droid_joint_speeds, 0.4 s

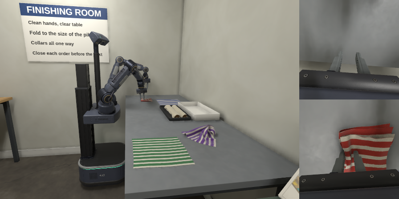R joints -28 48 23 91 -41 62 -20, 415 93 14, 11 0 -99, 99 0 11, 21. L joints 3 19 1 88 -22 73 -86, 472 298 102, 0 0 -100, -100 0 0, 32. Torso joints 368. Base. Camera 235 -1595 401, 15 96 -22, 99 -15 1

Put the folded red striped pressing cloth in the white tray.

[0.00, 0.00, -0.01, -0.02, -0.02, 0.00, -0.01, 0.89, 0.00, 0.00, 0.00, 0.00, 0.00, 0.00, 0.00, 0.71, 0.000, 0.000, 0.000, 0.000]
